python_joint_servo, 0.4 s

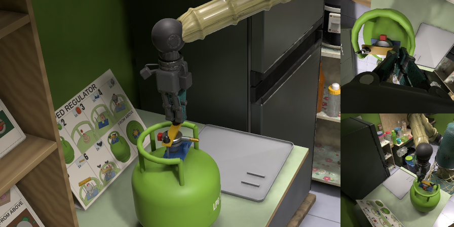R joints 143 15 46 87 144 77 47, 750 -8 357, -1 0 -100, -3 -100 0, 4. Torso joints 493. Camera 131 1133 1167, 41 -74 -53, -89 -45 -7
arm.servo_j([2.487, 0.255, 0.811, 1.513, 2.511, 1.345, 0.812])
arm.gripper.move(0.004)
torso.move(0.493)

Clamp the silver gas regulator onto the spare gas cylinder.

arm.servo_j([2.494, 0.249, 0.795, 1.509, 2.526, 1.339, 0.876])
arm.gripper.move(0.000)
